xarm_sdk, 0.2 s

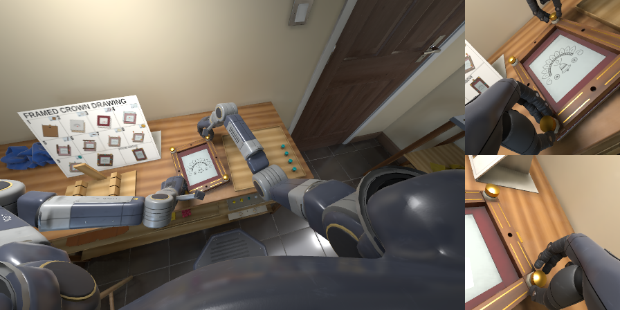R 620 -5 855, 1 0 -100, 72 69 1, 25, tips 15 27 125, 24 67 125, 6 66 126, -10 40 66, -22 39 59. L 351 130 854, 1 -1 -100, -100 0 -1, 18, tips 14 -27 124, 24 -60 126, 6 -59 125, -10 -43 56, -22 -42 51. Base. Head -13 57. Camera 102 -15 1467, 52 -12 -84, -22 -97 0
right.set_servo_cartesian([620.3, -4.8, 855.0, 179.6, 0.3, 133.8])
right.set_gripper_position(220)
right.move_thumb(15.0, 26.9, 124.9)
right.move_index(23.8, 67.0, 125.5)
right.move_middle(6.1, 66.5, 125.6)
right.move_ring(-10.1, 40.4, 65.9)
right.move_little(-21.6, 39.1, 59.4)
left.set_servo_cartesian([351.3, 129.9, 854.1, -179.7, -0.4, -90.0])
left.set_gripper_position(158)
left.move_thumb(14.4, -26.5, 124.4)
left.move_index(24.2, -60.1, 126.1)
left.move_middle(5.9, -58.6, 125.2)
left.move_ring(-9.8, -43.2, 55.9)
left.move_little(-22.1, -42.0, 51.1)
base.move(0.0, 0.0, 0.0)
head.move(-13.0, 57.3)

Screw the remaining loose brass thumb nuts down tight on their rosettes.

right.set_servo_cartesian([620.4, -4.8, 855.4, 179.6, 0.3, 133.8])
right.set_gripper_position(165)
right.move_thumb(15.0, 27.6, 124.8)
right.move_index(23.8, 61.9, 125.5)
right.move_middle(6.1, 60.4, 125.6)
right.move_ring(-10.2, 40.0, 65.6)
right.move_little(-21.4, 39.1, 59.5)
left.set_servo_cartesian([351.0, 130.0, 854.0, -179.7, -0.4, -90.0])
left.set_gripper_position(21)
left.move_thumb(15.6, -33.9, 123.0)
left.move_index(22.9, -53.2, 124.1)
left.move_middle(5.9, -55.8, 124.0)
left.move_ring(-9.8, -43.4, 55.7)
left.move_little(-21.8, -42.1, 51.2)
base.move(0.0, 0.1, 0.0)
head.move(-12.9, 57.2)
